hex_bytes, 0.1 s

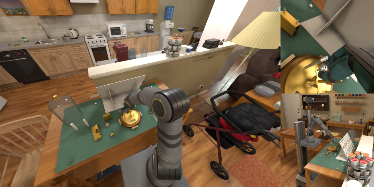R -105 606 449, 4 99 -11, -42 12 90, 9, tips 13 24 104, 13 54 105, 5 38 52. Base. Camera 709, 0 68 73, 100 0 0

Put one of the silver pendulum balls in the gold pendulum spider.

800800800800800800FFF800800800800800800800800800800800800
